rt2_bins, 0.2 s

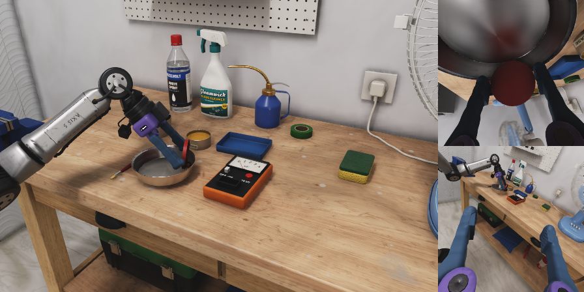R 426 -112 245, 13 98 -16, 99 -13 4, 100. L 481 574 61, 58 -21 -79, 34 94 0, 69. Camera 375 -173 477, 23 85 -47, 96 -27 -2

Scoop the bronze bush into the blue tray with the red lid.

0 128 128 128 128 128 128 0 129 128 128 127 125 128 102
